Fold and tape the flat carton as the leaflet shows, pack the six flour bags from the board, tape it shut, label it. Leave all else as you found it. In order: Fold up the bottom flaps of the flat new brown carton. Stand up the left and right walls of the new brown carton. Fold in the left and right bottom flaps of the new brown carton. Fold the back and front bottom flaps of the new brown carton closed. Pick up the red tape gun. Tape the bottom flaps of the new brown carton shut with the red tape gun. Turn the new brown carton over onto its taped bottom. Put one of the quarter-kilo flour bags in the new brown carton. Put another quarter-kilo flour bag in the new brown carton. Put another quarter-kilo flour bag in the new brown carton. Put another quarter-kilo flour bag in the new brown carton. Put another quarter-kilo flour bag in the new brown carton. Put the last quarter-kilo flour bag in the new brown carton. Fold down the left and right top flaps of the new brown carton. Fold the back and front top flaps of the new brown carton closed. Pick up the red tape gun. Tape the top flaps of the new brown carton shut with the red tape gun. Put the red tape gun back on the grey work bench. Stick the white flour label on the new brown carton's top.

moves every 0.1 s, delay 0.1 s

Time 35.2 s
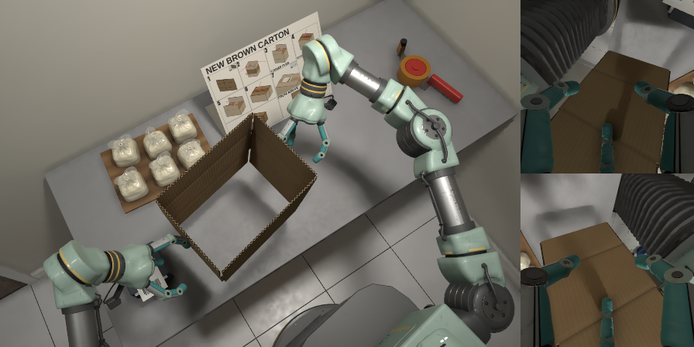C566 R522727366480578441520444420089t500448647i545526647m454526647e590695359 L452726296558579518419555522088t500552647i545474646m455474647e438702222

Lm484491498 B502491499
Rm487510499 B503490499
B503490499
B503490499
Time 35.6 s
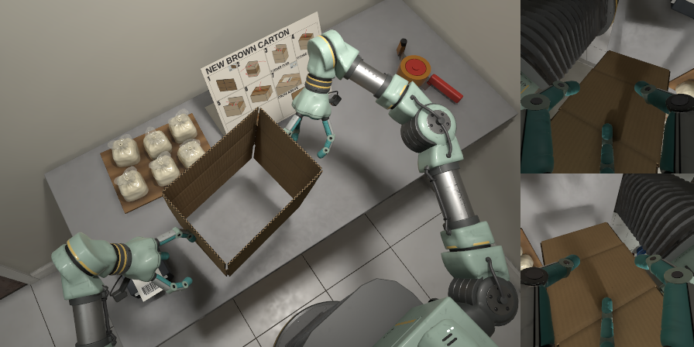C566 R525727369480578441520444419089t500448647i545526647m454526647e593695362 L454726300558579517419555522088t500552647i545474646m455474647e440702225

Rm486510498 Lm484491498 B502490499
B502490499
B502491499
B503492499
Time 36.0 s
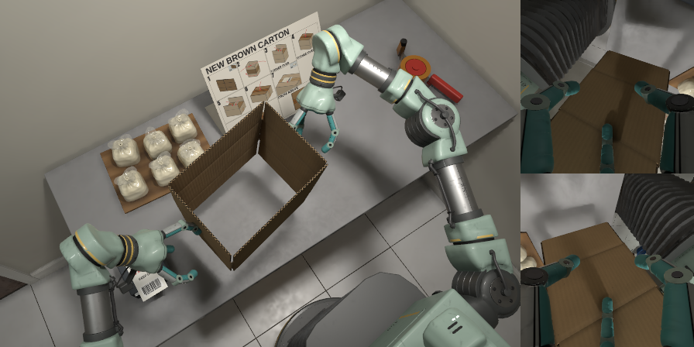C566 R528727373479578441520444419088t500448647i545526647m455526647e596695365 L457726304559579517419555522089t500552647i545474646m455474647e442702229

B502493499
B502494499
R499498494 B501495499
hold
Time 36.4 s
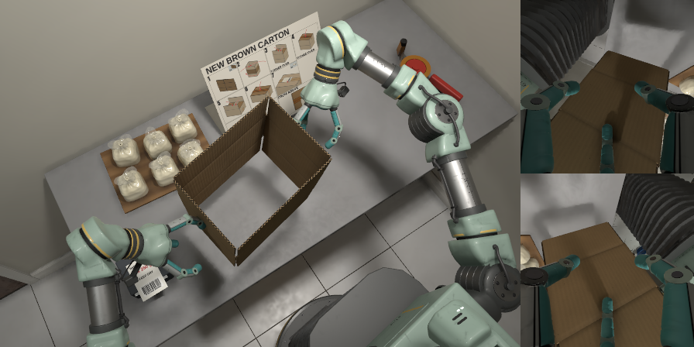C566 R530727376479578441520444419088t500448647i545526647m455526647e598695368 L459726307559579517419555523089t500552647i545474646m454474647e444702232

Rm485510498 Lm485491498
B500499500
B501497500
B501496500
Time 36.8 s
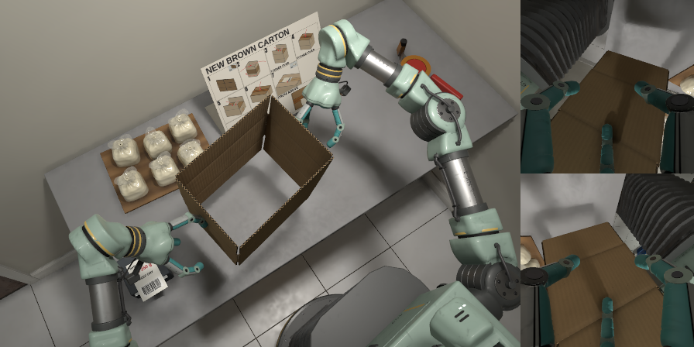C566 R531727376479578441520444419088t500448647i545526647m455526646e599695369 L460726307559579517419555523089t500552647i545474646m455473647e445702233

Rm485509499 B501495499
B502493499
Lm484492498 B503492499
Rm485510499 B503491499
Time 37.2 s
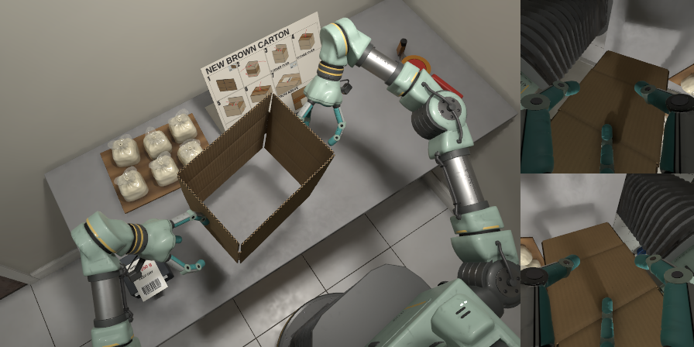C566 R532727378479578441519444419088t500448647i545526647m455526646e600695370 L461726309559579517419555523089t500552647i545474646m455473646e446702235

B502490499
B502490499
B502490499
B503490499
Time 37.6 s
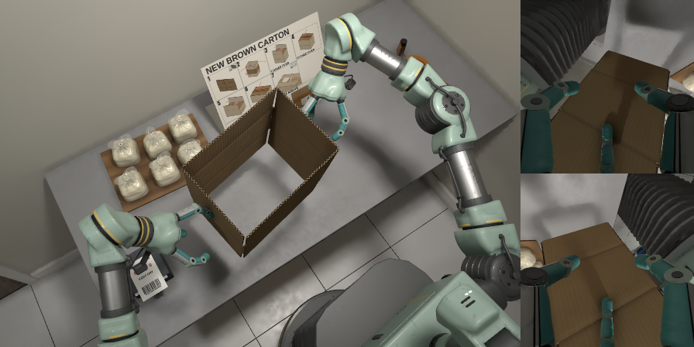C566 R535727382479578441519444419089t500448647i545526647m455526647e603695374 L464726313559579517420555523089t500552647i545474646m455474646e448702238

Lm485492498 B503490499
B503490499
B502491499
B502493499
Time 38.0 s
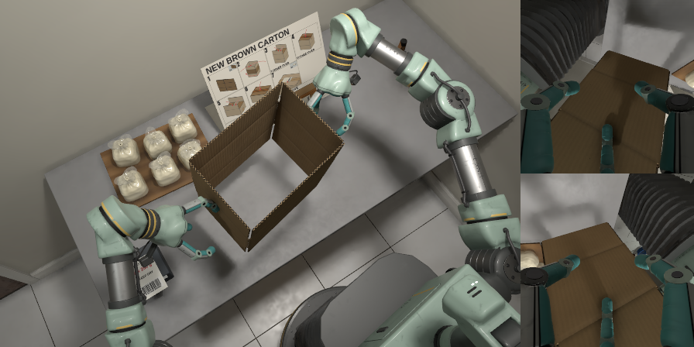C566 R538727385479578441519444419089t500448647i545526647m454526647e606695377 L467726317559579517420555523089t500552647i545474646m454474646e451702242

Lm485492499 B501495499
B501496500
B500497500
Lm485491499
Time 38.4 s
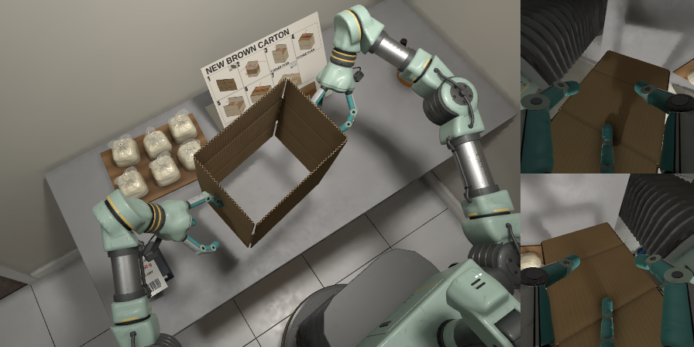C566 R540727387479578441519444419089t500448647i545526647m454526647e608695379 L469726319559579516420555523089t500552647i545474646m454474646e452702244

B500499500
Rm485511499 B501498500
B502496500
B502494499
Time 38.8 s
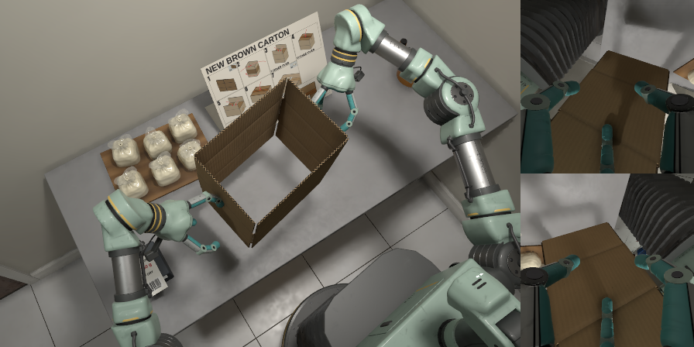C566 R540727388479578441519444419089t500448647i545526647m454526647e608695379 L469726319559579517420555523089t500552647i545474646m454474646e453702245

Lm485492499 B502493499
B502492499
B502491499
B502490499
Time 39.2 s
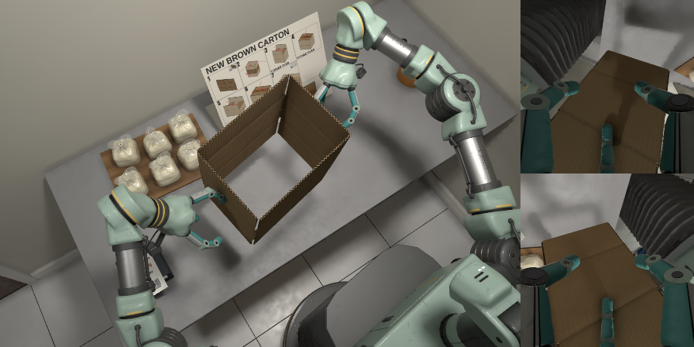C566 R542727390479578441519444419089t500448647i545526647m455526647e610695382 L471726322559579516420555524089t500552647i545474646m455474646e455702248

B503490499
Rm485510498 B503490499
Lm485492500 B503490499
B502490499
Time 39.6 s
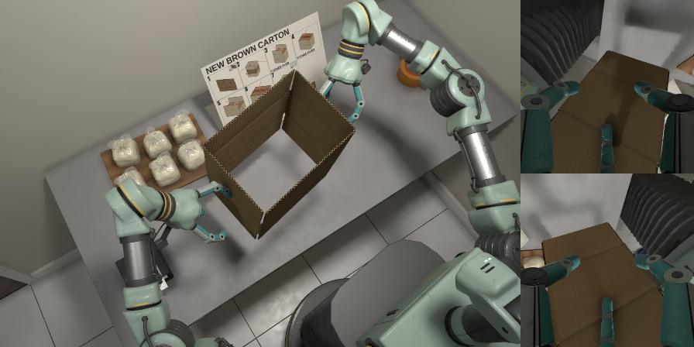C566 R545727394478578441518444419089t500448647i545526647m455526647e613695385 L473726326559579516420555524089t500552647i545474646m455474646e457702251

B502491499
B502492499
Lm484491498 B502493499
B501494499
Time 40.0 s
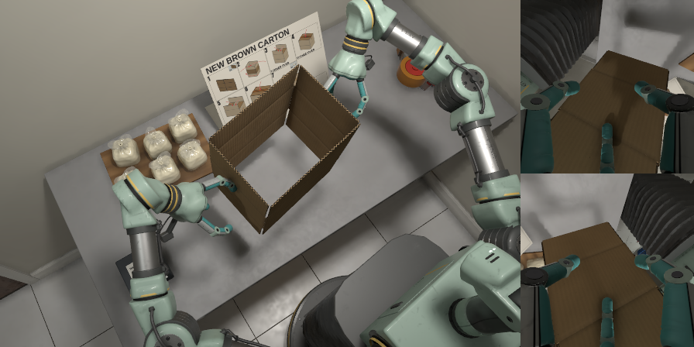C566 R548727397478578441518444419089t500448647i545526647m455526647e616695388 L476726329559579516420555524088t500552647i545474646m456474648e460702255

B501496499
Rm486509498 B501497500
hold
Lm483491498
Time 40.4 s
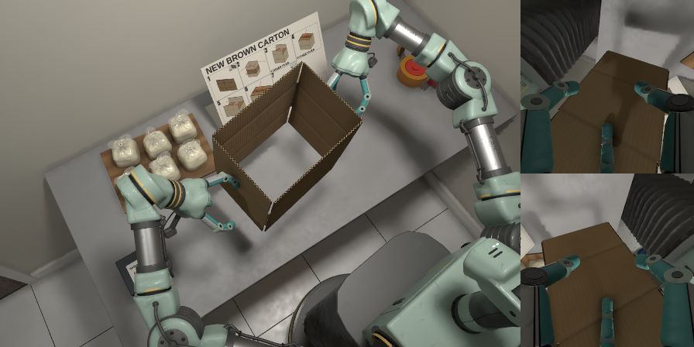C566 R550727399478578441518444419089t500448647i545526647m455526647e617695390 L478726331559579516420555524088t500552647i545474646m455474647e461702257

B501498499
Lm484491497 B501496499
B501494500
B502493500
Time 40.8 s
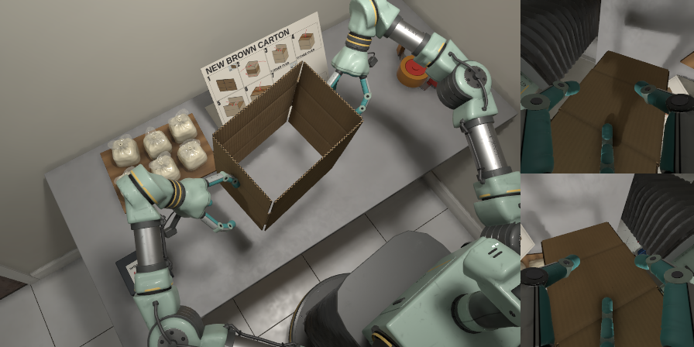C566 R550727399478578442518444419088t500448647i545526647m455526646e618695390 L478726332559579516420555524088t500552647i545474646m455474647e461702258

Rm485510499 Lm484491498 B502491499
B502491498
B503490499
B503490499
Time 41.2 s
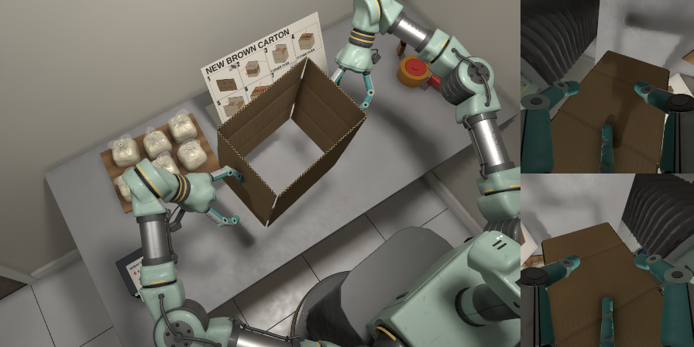C566 R553727402478578441518444419088t500448647i545526647m455526646e621695393 L480726335559579516420555524089t500552647i545474646m454474646e464702261

B503489499
B502490499
Lm485491499 B503490499
B502491499
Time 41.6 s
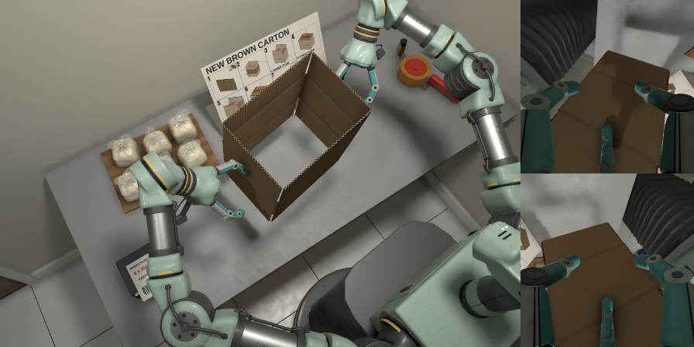C566 R556727406478578441517444419088t500448647i545526647m455526647e624695396 L483726339559579515420555525089t500552647i545474646m454474646e466702265

B502492499
Lm485492499 B502493499
Rm485510499 B502495499
B501496500
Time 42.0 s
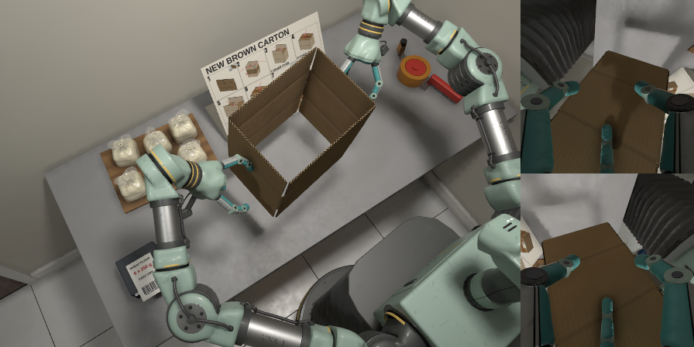C566 R559727409477578442517444419088t500448647i545526647m455526647e626695399 L486726342559579515420555525089t500552647i545474646m454473646e468702268

hold
Lm485492499
B500499500
B501497499
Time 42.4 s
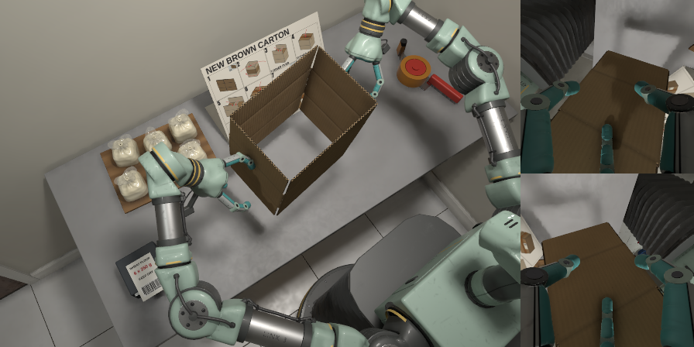C566 R559727410477578442517444419089t500448647i545526647m455526647e627695400 L487726343559579515420555525089t500552647i545474646m455473646e469702269

B501495499
Lm485492499 B502494499
B502493499
B502492499
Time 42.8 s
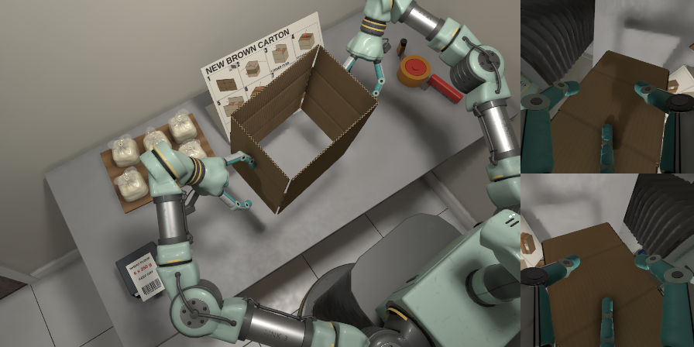C566 R560727411477578442517444419089t500448647i545526647m455526647e628695401 L487726344559579515420555525089t500552647i545474646m455474647e470702270

B502491499
B503490499
B503489499
B503489499
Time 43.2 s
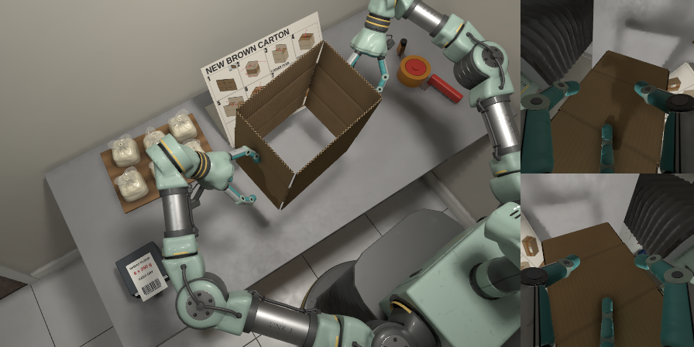C566 R563727414477578442517444419089t500448647i545526647m455526647e631695404 L490726347559579515420555525089t500552647i545474646m455474647e472702274

B502490499
Lm484492499 B502491499
B502491499
B502492499
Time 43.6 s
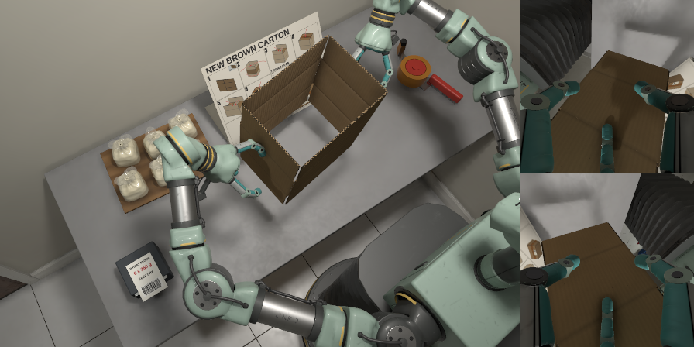C566 R567727418477578442517444419089t500448647i545526647m455526647e634695408 L493726352559579515420555526089t500552647i545474646m455474647e475702277

B502494500
B502495500
Lm485492499 B501496500
hold
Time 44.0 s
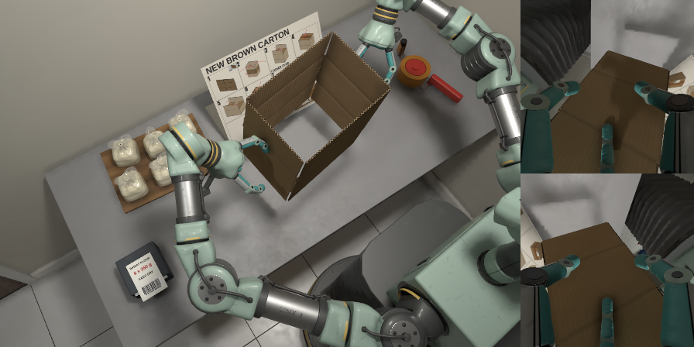C566 R569727420477578442516444419089t500448647i545526647m455526647e636695410 L495726354559579515420555526089t500552647i545474646m454474647e477702280

hold
B501499499
B501497499
Lm485491499 B501495499
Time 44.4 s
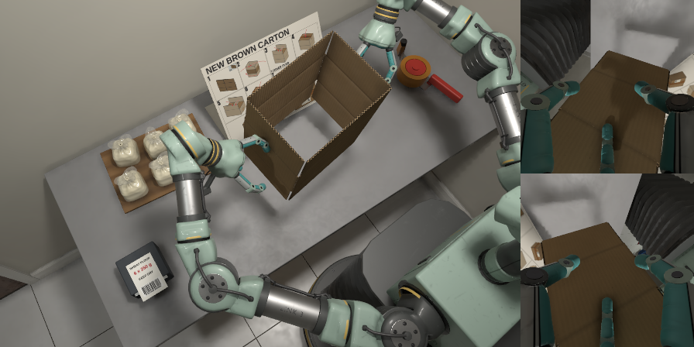C566 R569727420477578442516444419089t500448647i545526647m455526647e637695410 L496726354559579515420555526088t500552647i545474646m455474647e477702281

Rm485510498 B501493500
B502492499
B503491499
Lm484491499 B503491499
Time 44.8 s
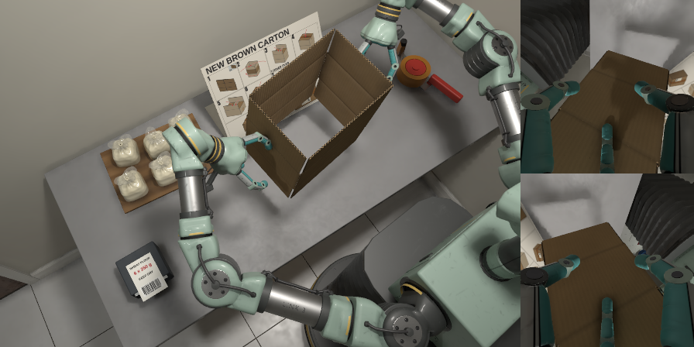C566 R571727423477578442516444419089t500448647i545526647m455526647e639695412 L497726357559579515420555526088t500552647i545474646m455474647e479702283

B503490499
B502490499
Lm484491498 B502490499
B502490499
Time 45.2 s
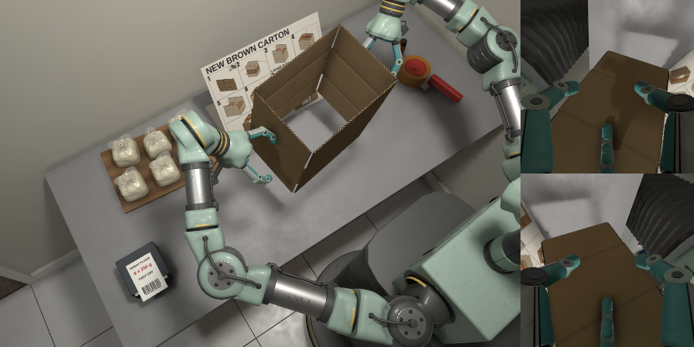C566 R574727426477578442516444419089t500448647i545526647m455526647e642695416 L500726360559579514421555526088t500552647i545474646m455474647e482702287

B503490499
B503491499
B502493499
B501494499
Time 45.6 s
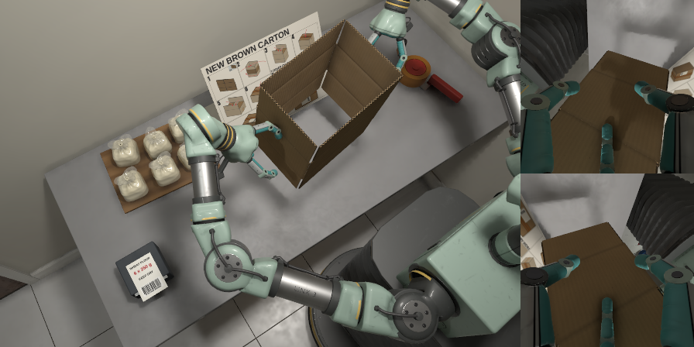C566 R577727430476578442516444419089t500448647i545526647m455526647e645695419 L503726364559579514421555526088t500552647i545474646m455474647e484702290

B501495500
hold
hold
B500499499
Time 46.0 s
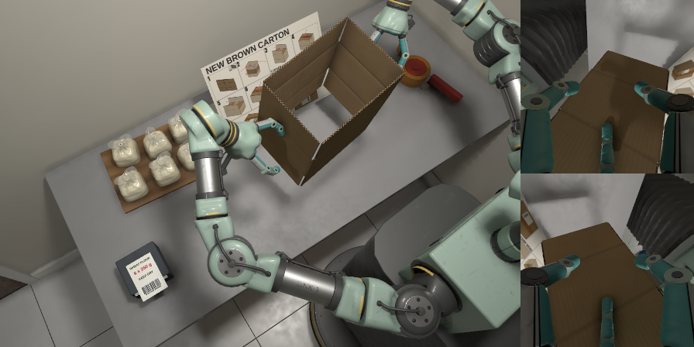C566 R579727431476578442516444419089t500448647i545526647m455526647e646695420 L505726366559579514421555526088t500552647i545474646m455474647e486702292

Lm484491497 B501498499
hold
hold
Lm484491498
